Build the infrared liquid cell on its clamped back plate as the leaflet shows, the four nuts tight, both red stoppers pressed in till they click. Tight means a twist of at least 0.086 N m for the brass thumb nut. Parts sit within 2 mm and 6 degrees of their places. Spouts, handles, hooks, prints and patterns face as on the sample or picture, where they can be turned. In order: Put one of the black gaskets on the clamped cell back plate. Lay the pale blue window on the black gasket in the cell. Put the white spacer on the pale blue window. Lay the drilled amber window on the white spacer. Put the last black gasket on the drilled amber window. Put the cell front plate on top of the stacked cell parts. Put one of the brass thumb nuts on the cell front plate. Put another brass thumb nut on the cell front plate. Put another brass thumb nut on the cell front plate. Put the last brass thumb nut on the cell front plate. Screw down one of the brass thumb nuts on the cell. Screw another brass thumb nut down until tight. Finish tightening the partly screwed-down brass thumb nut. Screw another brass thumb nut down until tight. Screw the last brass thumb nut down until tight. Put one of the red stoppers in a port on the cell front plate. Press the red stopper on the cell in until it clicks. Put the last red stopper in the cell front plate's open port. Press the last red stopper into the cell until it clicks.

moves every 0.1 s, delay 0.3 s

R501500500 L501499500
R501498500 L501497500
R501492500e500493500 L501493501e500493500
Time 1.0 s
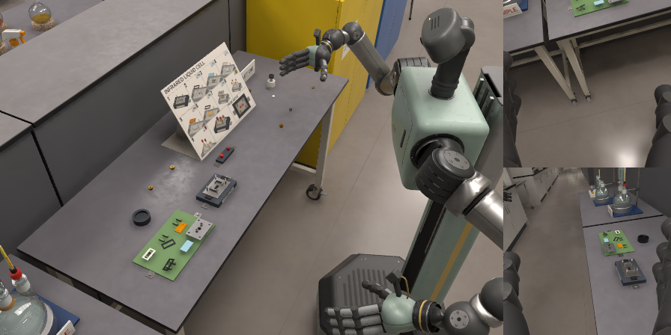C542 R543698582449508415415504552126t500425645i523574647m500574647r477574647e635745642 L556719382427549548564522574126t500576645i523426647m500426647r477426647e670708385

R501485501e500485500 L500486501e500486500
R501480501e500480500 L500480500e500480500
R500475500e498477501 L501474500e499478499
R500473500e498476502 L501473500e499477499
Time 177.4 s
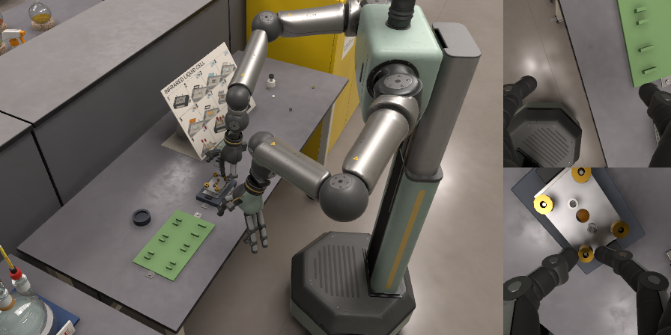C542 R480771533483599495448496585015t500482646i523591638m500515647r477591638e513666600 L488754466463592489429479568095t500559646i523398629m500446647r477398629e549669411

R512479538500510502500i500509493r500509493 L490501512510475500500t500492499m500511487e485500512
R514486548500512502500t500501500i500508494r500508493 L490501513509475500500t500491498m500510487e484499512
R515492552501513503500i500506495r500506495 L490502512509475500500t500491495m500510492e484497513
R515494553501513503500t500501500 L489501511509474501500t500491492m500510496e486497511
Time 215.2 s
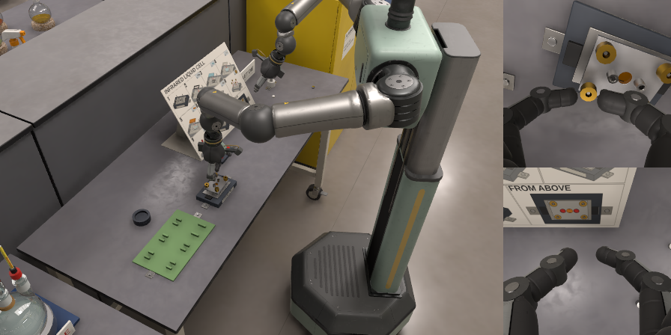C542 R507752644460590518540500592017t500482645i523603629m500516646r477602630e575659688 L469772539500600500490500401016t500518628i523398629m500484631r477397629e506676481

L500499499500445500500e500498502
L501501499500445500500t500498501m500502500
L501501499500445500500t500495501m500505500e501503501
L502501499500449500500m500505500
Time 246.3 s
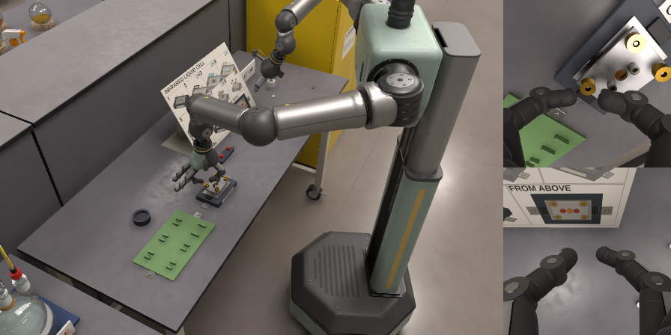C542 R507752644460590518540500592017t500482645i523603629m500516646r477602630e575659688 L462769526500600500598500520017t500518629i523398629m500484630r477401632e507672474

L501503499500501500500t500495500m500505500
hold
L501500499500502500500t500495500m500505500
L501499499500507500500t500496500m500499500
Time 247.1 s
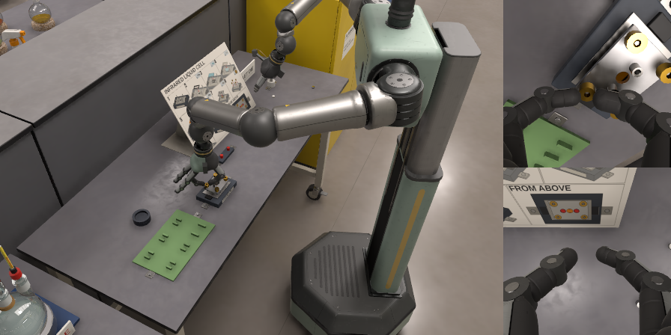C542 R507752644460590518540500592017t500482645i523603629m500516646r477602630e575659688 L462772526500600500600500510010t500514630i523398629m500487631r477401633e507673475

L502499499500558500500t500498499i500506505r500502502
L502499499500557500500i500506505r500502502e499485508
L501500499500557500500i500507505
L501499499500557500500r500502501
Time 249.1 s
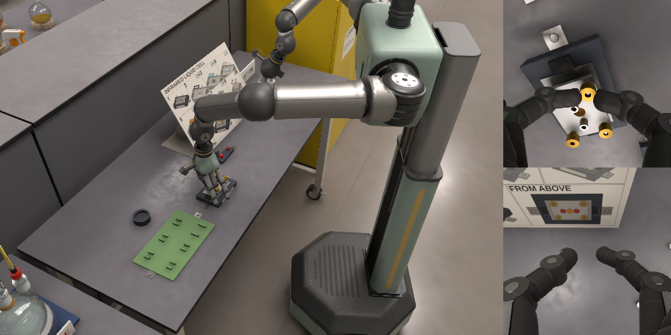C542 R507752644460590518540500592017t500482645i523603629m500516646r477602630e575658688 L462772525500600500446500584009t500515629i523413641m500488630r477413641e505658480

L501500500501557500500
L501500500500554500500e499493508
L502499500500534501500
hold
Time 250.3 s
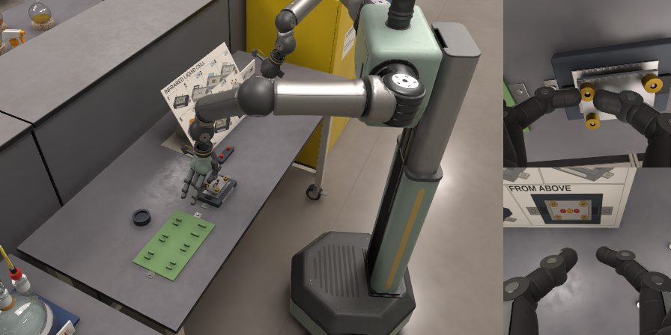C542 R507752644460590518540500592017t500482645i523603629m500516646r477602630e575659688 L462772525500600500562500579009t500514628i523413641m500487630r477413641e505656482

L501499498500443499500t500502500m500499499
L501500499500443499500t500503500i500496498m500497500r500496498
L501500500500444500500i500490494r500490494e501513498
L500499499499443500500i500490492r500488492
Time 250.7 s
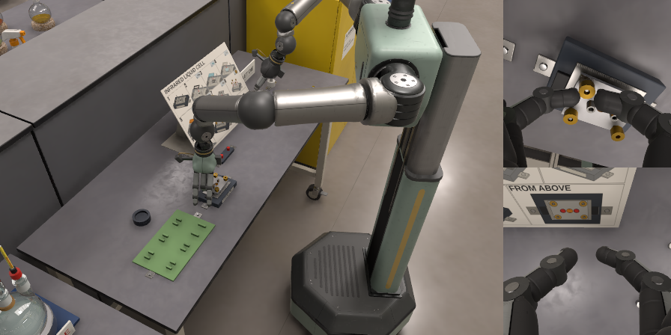C542 R507752644460590518540500592017t500482645i523603629m500516646r477602630e575659688 L462772526500600500497500600011t500515629i523413641m500486631r477413641e505662477

L501499499499443500500i500494495r500491493
L502499498500443500500i500496496r500494495
L501499498500443500500i500495496
L501500499500443500500r500496496
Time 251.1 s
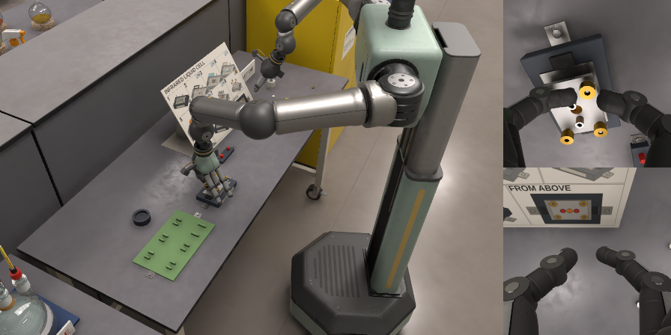C542 R507752644460590518540500592017t500482645i523603629m500516646r477602630e575659688 L462772526500600500423500564016t500518628i523406636m500484631r477403634e506668476

L501500500500443500500e502511501
L501499499500443500500
L501499499500444500500i500496497r500496496e500501502
L501500499500444500500r500496496e499499504
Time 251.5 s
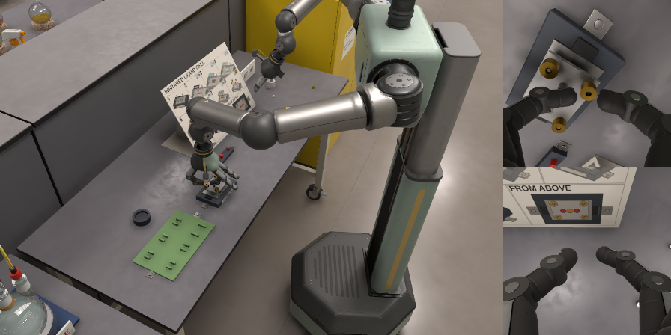C542 R507752644460590518540500592017t500482645i523603629m500516646r477602630e575659688 L462772526500600500401500484017t500518628i523404635m500483631r477400631e507674474

L501499499499443500500i500496497r500496496e499498505
L501499499500443500500i500496496e498501505
L501498499500443500500e500501502
L501499499500442500500e501500501
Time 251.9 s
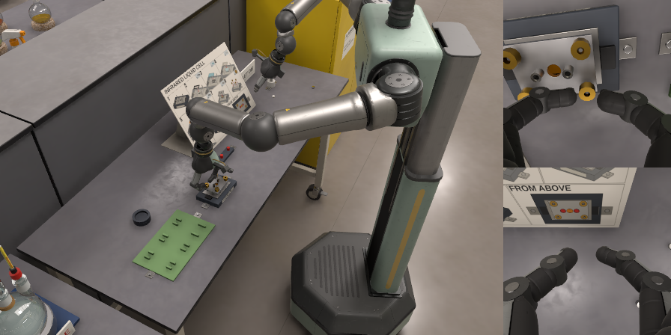C542 R507752644460590518540500592017t500482645i523603629m500516646r477602630e575659688 L462772526500600500457500410017t500518628i523400632m500483631r477401633e507676474

L501499499500443500500i500496496r500496496e499500504
L501499499500444500500i500496496e499500504
L501499499500444500500e500501502
L501500499500443500500e500500502
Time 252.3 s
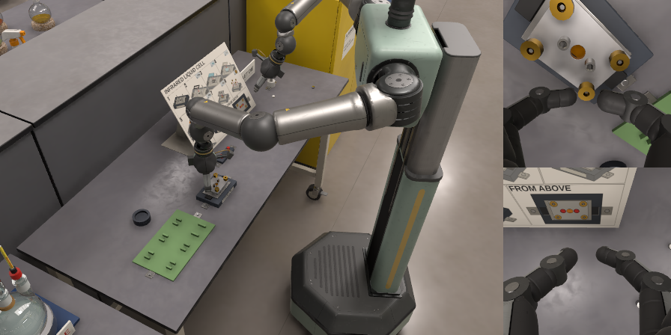C542 R507752644460590518540500592017t500482645i523603629m500516646r477602630e575659688 L462772526500600500530500405017t500518628i523401632m500483631r477402633e507676474

L501500499500442500500t500499500i500497497m500502500
L501500499500443500500t500495500m500505500e502508501
L502502499500448500500
L501501499500468500500m500505500
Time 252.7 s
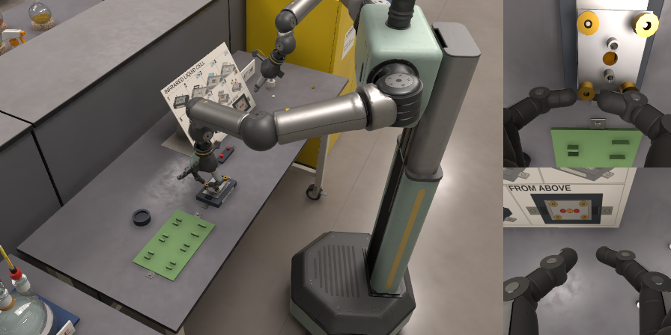C542 R507752644460590518540500592017t500482645i523603629m500516646r477602630e575659688 L462772526500600500595500470017t500518628i523401632m500484631r477402633e507677474

L502500499500496500500t500497500m500501500
L502500499500525500500t500501500m500501499
L502500499500547500500t500499499i500498498m500505498r500497498
L501500499501555501500t500500499i500501501r500501500
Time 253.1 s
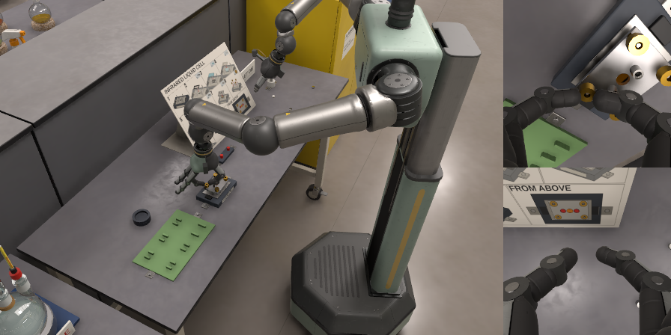C542 R507752644460590518540500592017t500482645i523603629m500516646r477602630e575659688 L462772526500600500598500518009t500514629i523401633m500487631r477402633e508679474

L501500499501557500500i500502502m500505498r500502502e497486504
L502500499500558500500t500499499i500502502m500504498r500504503
L502499499500558500500i500502502r500506505
L502499499500556500500r500505504
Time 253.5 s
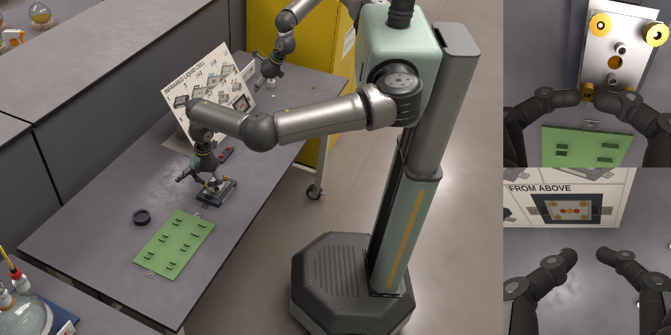C542 R507752644460590518540500592017t500482645i523603629m500516646r477602630e575659688 L462772526500600501588500453009t500514628i523403634m500487630r477402633e508677474

L502499499500557500500i500502501
L502499499501557500500r500500499e498485507
L501499498501556500500i500502501r500499499
L501499498500557501500i500504503
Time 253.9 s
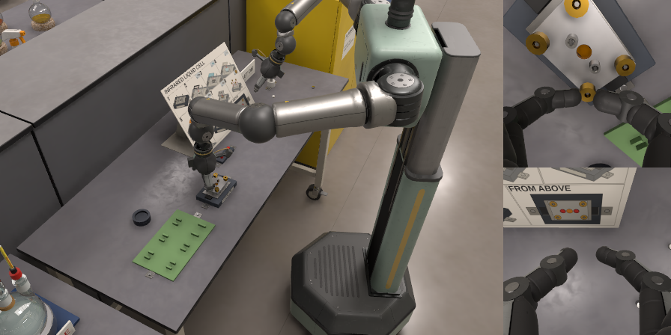C542 R507752644460590518540500592017t500482645i523603629m500516646r477602630e575659688 L462772526500600500510500401009t500515628i523406636m500487630r477407638e506669476

L501499499500557501500i500505503
L501499499500557500500e498485512
L500499499501557500500t500498499i500502501
L501499499501557501500i500502501e500493504
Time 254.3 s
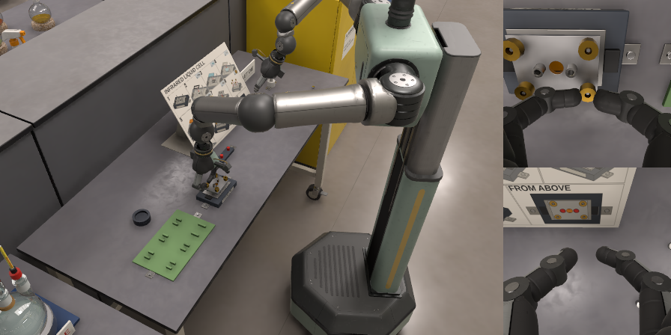C542 R508752644460590518540500592017t500482645i523603629m500516646r477602630e575659688 L462772526500600500440500420009t500515628i523408638m500488630r477410639e506664477

L501499499500557501500e500501502
L501499499500556500500e499503502
L501500499500557500500e499504502
L501500499500558500500
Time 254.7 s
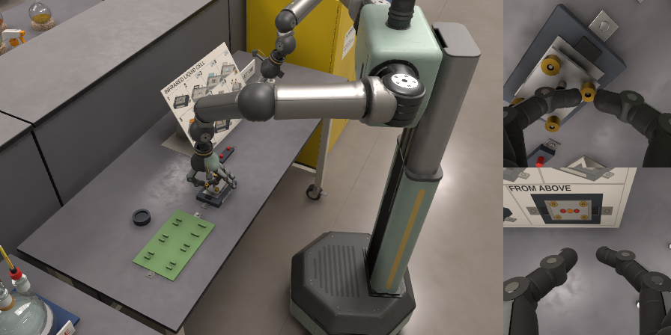C542 R507752644460590518540500592017t500482645i523603629m500516646r477602630e575659688 L462772526500600500400500492010t500515628i523412640m500488630r477410639e505658480

L501500499500556500500e499500504
L501500499501556501500e500504498
L501500499501557501500e500504498
L501500499500557500500e499503503
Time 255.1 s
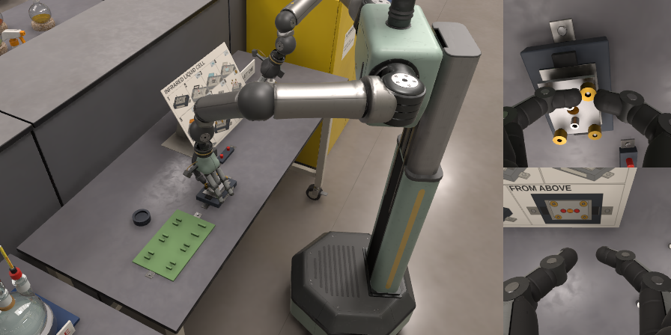C542 R507752644460590518540500592017t500482645i523603629m500516646r477602630e575659688 L462772525500600500437501577010t500515629i523413640m500488630r477410639e505658481

L501500499500557500500e499501504
L501500500500557500500
L501500500500553500500
L501499500500534501500
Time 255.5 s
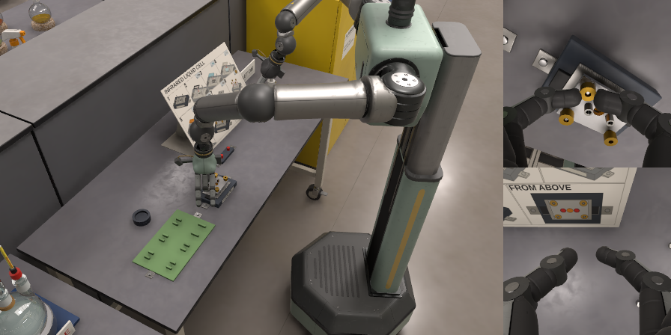C542 R508752644460590518540500592017t500482645i523603629m500516646r477602630e575658688 L462772525500600500506500600010t500515628i523413640m500488630r477410639e505659480

hold
L501499500501502500500
Lm500504499
hold
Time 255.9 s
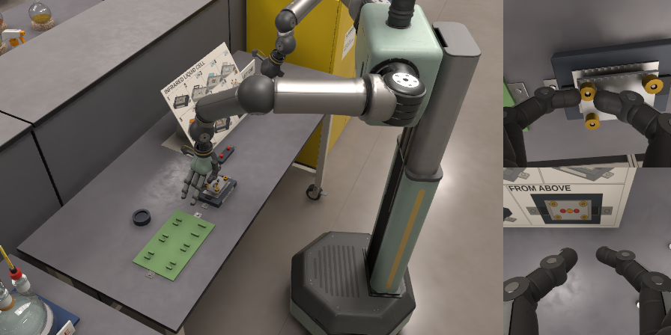C542 R507752644460590518540500592017t500482645i523603629m500516646r477602630e575658688 L462773525500600500563500578010t500515628i523413640m500487630r477410639e505655483

Lm500503499r500497498
L501499500500498500500t500499500m500501500r500499499
L501499500500492500500t500501500m500499500r500499500
L501498500500473500500e499515492
L501498499500454500500t500502500r500501501
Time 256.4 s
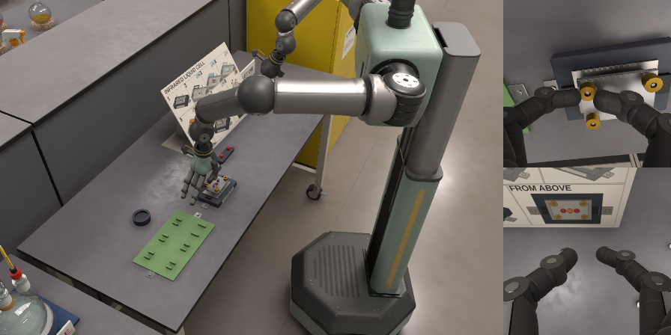C542 R507752644460590518540500592017t500482645i523603629m500516646r477602630e575658688 L462772525500600500563500578010t500515628i523413640m500487630r477410639e505655482

L502499497500444500500t500502500m500499499r500501501
L501499498500443500500t500503500i500498499m500498500r500499499
L501499498500444499500i500491494r500493495
L501499499500444499500i500489492r500491493
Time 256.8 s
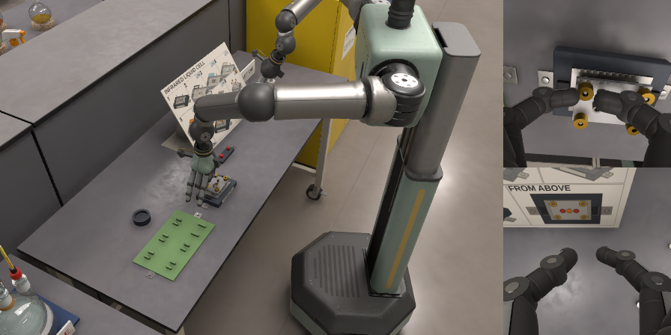C542 R507752644460590518540500592017t500482645i523603629m500516646r477602630e575659688 L462772526500600500530500595012t500515628i523413640m500486631r477409639e505660479

L501500499499443500500i500489492r500492494e501513500
L502500499499443500500i500492494m500499500r500496497
L501499499500443500500i500494496r500496497
L501499499500443500500r500496496
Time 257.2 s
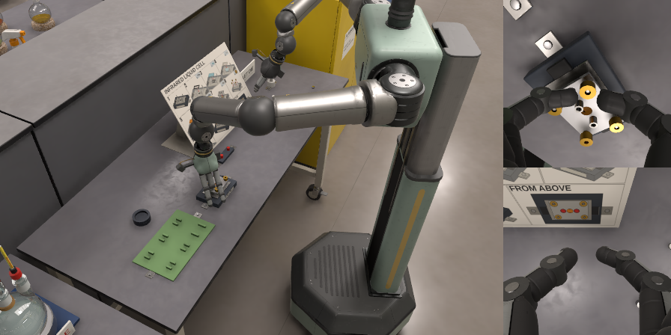C542 R507752644460590518540500592017t500482645i523603629m500516646r477602630e575659688 L462772526500600501447500585016t500518628i523407636m500484630r477407637e506666476

L501499499500444500500r500496496
L501500499500444500500i500499499r500496496e501510502
L502500499500442500500r500495495
L501499499500442500500e500507503
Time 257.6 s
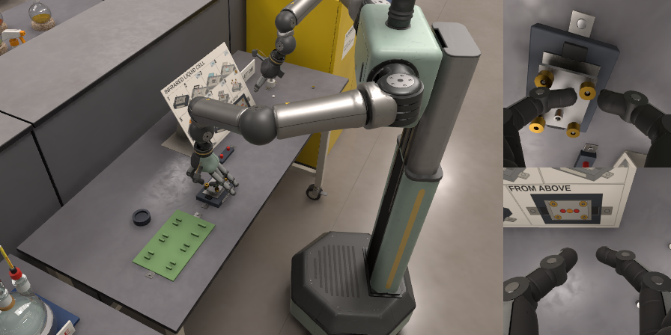C542 R507752644460590518540500592017t500482645i523603629m500516646r477602630e575659688 L462772526500600500401500515017t500518628i523398630m500484630r477402633e507672474

L501499499500443500500e500500502
L501498499500444500500
L501499499500444500500e499502504
L501500499500443500500e499498504
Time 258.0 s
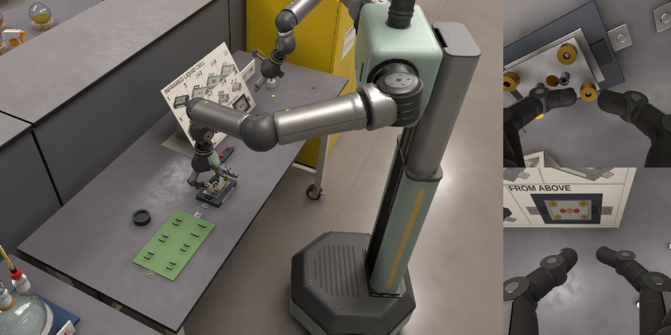C542 R507752644460590518540500592017t500482645i523603629m500516646r477602630e575659688 L462772526500600500424500435017t500518628i523399631m500483630r477403634e507676473

L501499500500443500500e499499504
L501499499500443500500e500499502
L501499499500442500500e499501504
L501499499500443500500e499500504
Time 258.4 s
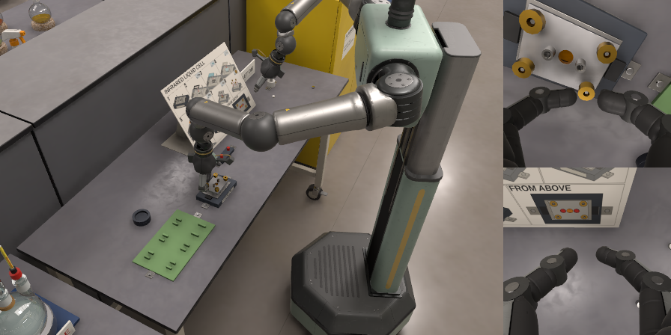C542 R507752644460590518540500592017t500482645i523603629m500516646r477602630e575659688 L462772526500600500498500400017t500518628i523399630m500483630r477402633e507676474

L502500499500443500500
L501500499500444500500t500499500m500502500e500503503
L501501498500443500500t500495500m500505500
L501501499500447500500e501507502
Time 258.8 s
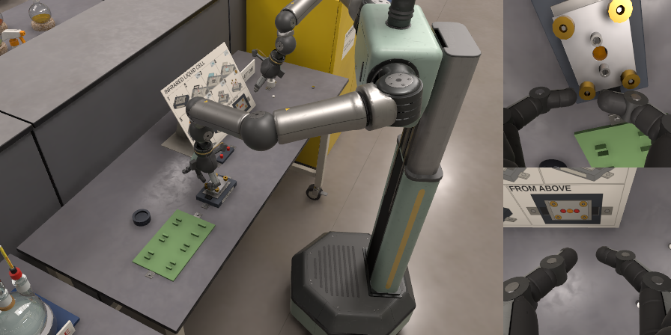C542 R507752644460590518540500592017t500482645i523603629m500516646r477602630e575659688 L462772526500600500575500433017t500518628i523399630m500483630r477402633e507676474

L502501499500468500500m500505500
L501499499500495500500t500497500m500500501
L502500499500525500500t500501500i500499499m500501499
L502500499500547500500t500499499i500501501m500504498r500497498
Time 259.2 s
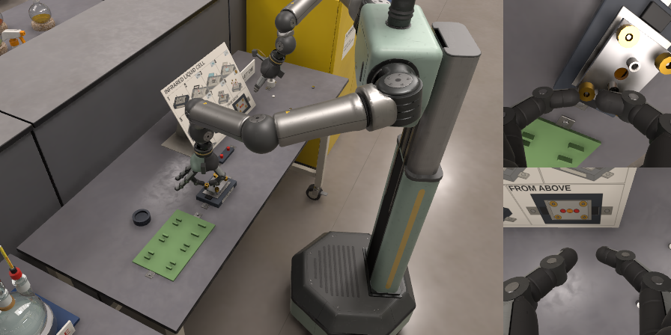C542 R507752644460590518540500592017t500482645i523603629m500516646r477602630e575659688 L462772526500600500600500510011t500515628i523399630m500486630r477402633e508678474

L501500499501556500500i500503503r500500499
L501500499501556500500i500505504m500505498r500502502e498487503
L502499499500556501500i500505504r500504503
L502499499500557501500i500504503r500506505
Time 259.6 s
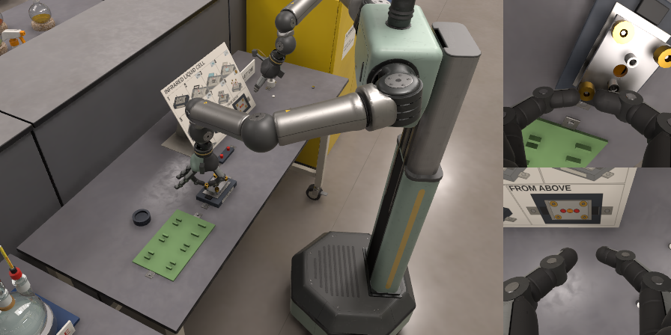C542 R507752644460590518540500592017t500482645i523603629m500516646r477602630e575659688 L462772526500600500598500482010t500514629i523399631m500487630r477402633e507677474

L502500499500558500500i500505503
L502500499500558500500i500504503e498485508
L501499499500556500500i500505503r500501500
L501499498500556500500i500505503r500499499
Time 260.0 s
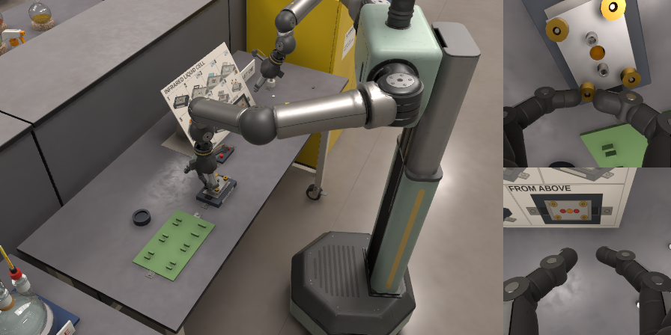C542 R507752644460590518540500592017t500482645i523603629m500516646r477602630e575659688 L462772526500600500552500415009t500514628i523404635m500488630r477405635e506671475

L501499498501556500500i500503502r500499499
L501499499500557500500i500503502r500503502
L501499499500557501500t500498499e500485511
L501499499501556500500e499490508
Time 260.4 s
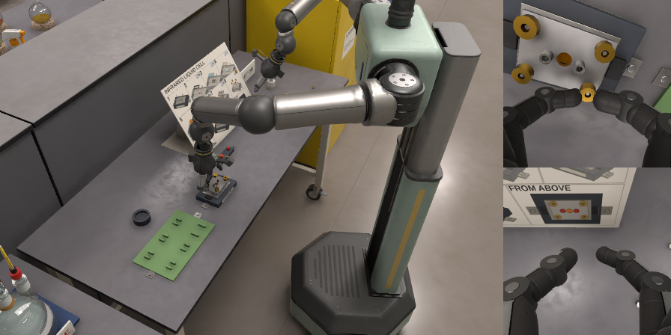C542 R507752644460590518540500592017t500482645i523603629m500516646r477602630e575658688 L462773526500600500469500405009t500514628i523410639m500488630r477408638e506665477

L501499499500557500500e500500504
L500500499500556501500
L501499499500556501500e501501503
L501499499500556500500m500504499e500503502
